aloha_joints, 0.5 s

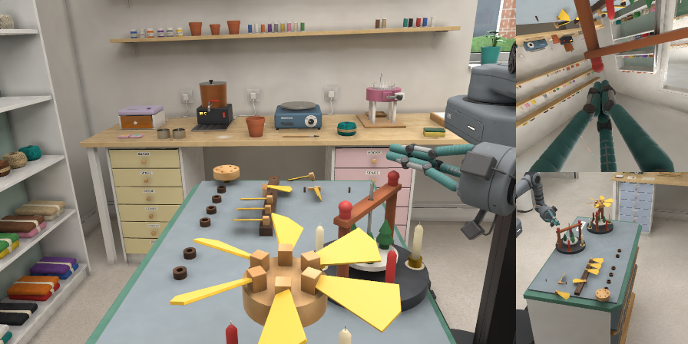R joints -89 13 69 107 -96 114 110, 350 263 1046, 69 -72 2, 64 59 -49, 2. Torso joints 822. Base. Camera 526 959 1256, 11 -94 -33, -99 -10 -4
[-1.548, 0.230, 1.200, 1.876, -1.671, 1.987, 1.916, 0.01, 0.822, 0.000, 0.000, 0.000]

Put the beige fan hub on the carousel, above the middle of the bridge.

[-1.507, 0.284, 1.067, 1.981, -1.658, 1.893, 2.013, 0.33, 0.822, 0.000, 0.000, 0.000]
